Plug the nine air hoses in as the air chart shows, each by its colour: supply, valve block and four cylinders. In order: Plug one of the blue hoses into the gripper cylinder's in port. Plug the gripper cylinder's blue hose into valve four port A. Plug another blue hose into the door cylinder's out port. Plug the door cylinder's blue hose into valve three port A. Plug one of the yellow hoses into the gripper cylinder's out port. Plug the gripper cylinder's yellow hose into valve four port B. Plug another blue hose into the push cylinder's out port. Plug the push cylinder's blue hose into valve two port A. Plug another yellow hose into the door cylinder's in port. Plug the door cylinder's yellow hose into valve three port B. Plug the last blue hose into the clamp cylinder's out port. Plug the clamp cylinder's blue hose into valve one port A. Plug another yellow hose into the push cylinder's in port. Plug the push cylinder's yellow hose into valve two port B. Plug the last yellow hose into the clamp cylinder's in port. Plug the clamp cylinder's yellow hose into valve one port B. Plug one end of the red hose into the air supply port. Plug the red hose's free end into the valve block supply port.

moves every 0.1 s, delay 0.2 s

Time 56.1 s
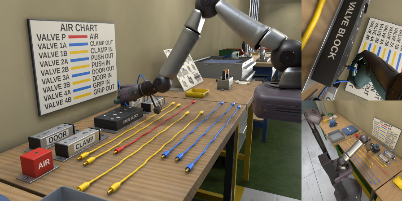C514 R468574547462543582409500458002t517535606i518559608m506545562r490543555l478542551e557473521

hold
hold
hold
R503503500500500501500t503516491i503486491
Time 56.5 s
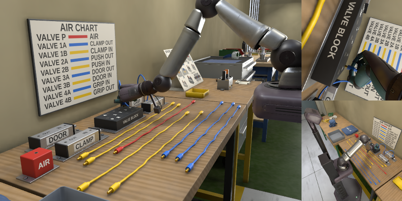C514 R468574547462543582409500458002t517535606i518558608m506545562r490543555l478542551e558473521

R504507500t504523486i505480486m500500501r500500501
R505510501t505526482i506477482
R505512501500500500500t505527481i506476481
R505512502i506475481
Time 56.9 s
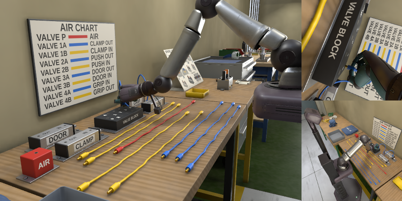C514 R468575547462542582409499458002t517535606i518559608m506545563r490543556l478542551e558474522

R505515501
R505516501
R505517501t505525482i506474480
R505514502
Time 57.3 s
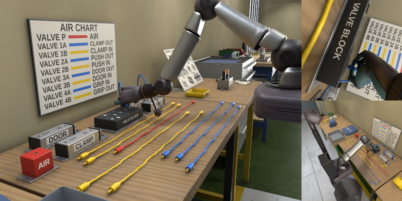C514 R469577547461542582409499458001t516537606i518560609m506545563r490543556l478542551e556476523

R505514502
R503510501
R502505501
R501502500
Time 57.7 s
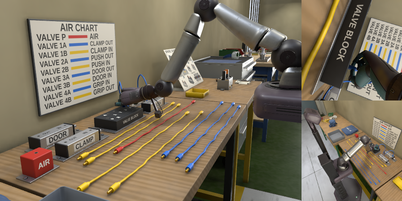C514 R469578547461541582409498458000t514537605i518560609m506545563r490543556l478542551e556477523

R500499500
R500499500
hold
hold
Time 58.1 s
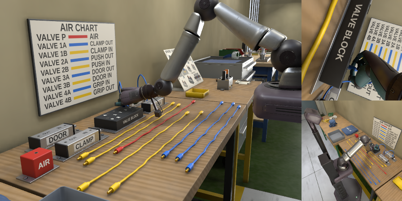C514 R469577547462542582409499458001t515537605i518560609m506545563r490543556l478542551e556476522

R501497500
R501495500
hold
hold
hold
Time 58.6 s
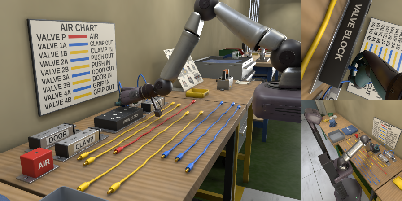C514 R469577547462543582409500458001t516537606i518560609m506545563r490543556l478542551e557475522

R502499500
hold
hold
hold
Rt502516490i503483489
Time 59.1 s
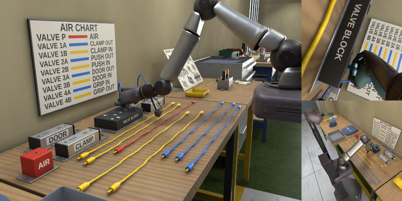C514 R468577547462542582409500458001t516537606i519560609m506545563r490543556l478542551e556475522

Rt500503499i500496499
Rt500498500i500501500
Rt500496500i499504500
Rt500493500i499507499m500500502r500499501l500499501
Rt501490500i499508498m500499505r500500503
Rt501494500i500505499m500498507r500498505l501498505
Ri500501499m500499507r500499503l501499503
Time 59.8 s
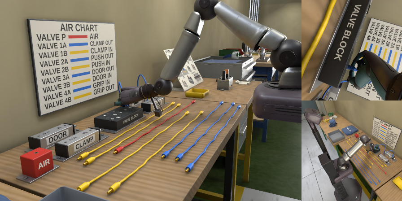C514 R469577547462542582409500458007t516532606i518564609m506545564r490543556l478542551e557475522

Ri500499500m500500505r500497504l501499506
Rm500500503r500498504
R503497496m500500502l500499504
R507492488r500500502
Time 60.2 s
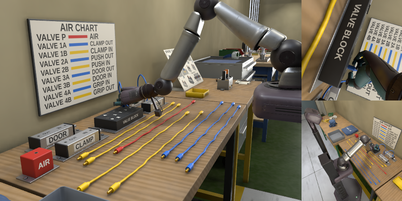C514 R469577547462542582409500458015t517526606i517568607m506543572r490540562l479540557e557475522

R512485478498501500500
R520479469493503500500r500501501
R525474465487505500500
R529473464482507500500
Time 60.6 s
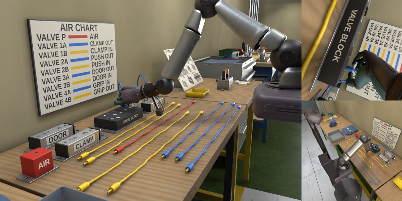C514 R470575544462543582409499458014t517526606i517568608m506543574r490539565l478539559e557472520

R530475465480508500500e529466490
R532478466479509500500
R532481465479509500500
R533482464479509500500
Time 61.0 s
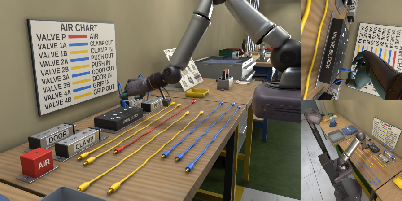C514 R480566531468557575406492466014t517526606i517568608m506543574r490540566l478539559e566460515

R533484463479509500500
R533485463478508500500
R531486463478508500500
R529488462478508500500e529482488
